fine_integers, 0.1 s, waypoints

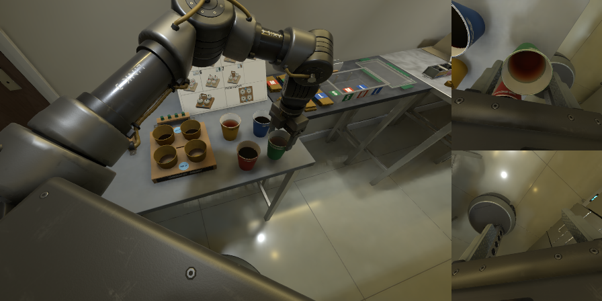R 339 -506 1060, 0 0 -100, 0 -100 0, 110. L 566 18 911, -1 1 -100, -60 -80 0, 77. Base. Head 23 53. Camera 119 28 1379, 56 24 -80, 39 -92 0
33906,-50580,105972,-31409,1,10,11000,56620,1753,91109,-29753,9965,103,7676,0,0,0,3988,9192

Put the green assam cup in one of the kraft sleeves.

33857,-50569,105991,-31413,1,-1,11000,55574,3699,98961,-29736,10091,146,7376,-2,0,-3,3882,9188
